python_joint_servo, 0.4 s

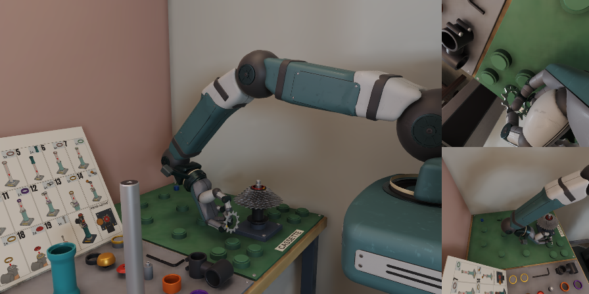R joints 6 71 65 103 0, 451 -24 80, -99 10 10, -10 1 -99, 0, tips 18 36 106, 20 56 108, 7 45 63. Torso joints 646. Base. Camera 4 632 405, 58 -79 -20, -81 -59 -1
arm.servo_j([0.100, 1.234, 1.129, 1.805, -0.003])
arm.gripper.move(0.000)
arm.move_thumb(0.018, 0.036, 0.106)
arm.move_index(0.020, 0.056, 0.108)
arm.move_middle(0.007, 0.045, 0.063)
torso.move(0.646)
base.move(0.000, 0.000, 0.000)

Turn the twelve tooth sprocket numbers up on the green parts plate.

arm.servo_j([0.100, 1.266, 1.108, 1.794, -0.003])
arm.move_thumb(0.020, 0.043, 0.102)
arm.move_index(0.021, 0.048, 0.103)
